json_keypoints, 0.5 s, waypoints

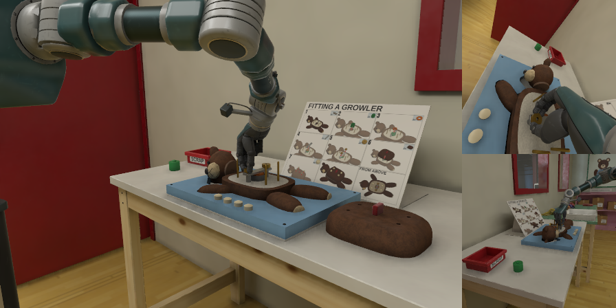R 451 -351 72, -1 -1 -100, 66 75 -1, 16, tips 16 30 124, 23 60 124, 6 63 125, -10 43 56, -22 42 51. Base. Camera -402 -799 308, 84 50 -20, 50 -86 -2
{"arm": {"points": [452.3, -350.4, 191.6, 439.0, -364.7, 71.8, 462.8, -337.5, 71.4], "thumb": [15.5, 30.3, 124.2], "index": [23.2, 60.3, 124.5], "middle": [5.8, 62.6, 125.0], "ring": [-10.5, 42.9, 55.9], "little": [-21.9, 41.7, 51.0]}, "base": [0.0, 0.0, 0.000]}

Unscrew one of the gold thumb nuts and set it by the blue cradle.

{"arm": {"points": [454.2, -351.3, 190.7, 455.6, -362.0, 70.8, 449.3, -341.6, 70.8], "thumb": [14.3, 49.3, 117.3], "index": [22.2, 54.2, 122.5], "middle": [5.8, 54.4, 121.9], "ring": [-10.7, 43.2, 55.7], "little": [-21.5, 41.7, 51.1]}, "base": [0.2, 0.0, 0.000]}
